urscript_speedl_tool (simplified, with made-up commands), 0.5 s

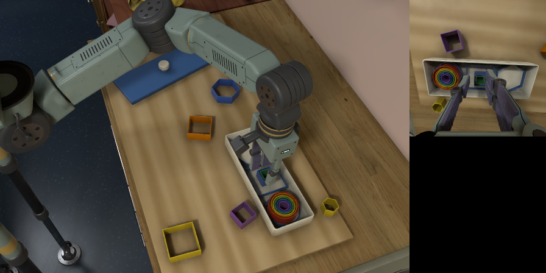R 130 746 476, 0 100 0, -40 0 91, 33. Base. Camera 1727, 0 80 60, 100 -1 0

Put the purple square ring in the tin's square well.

speedl(in_tool([0.135, -0.096, -0.005, 0.00, -0.01, -0.39]), a=5)
rq_move(140)
set_base([0.000, 0.000, 0.000])
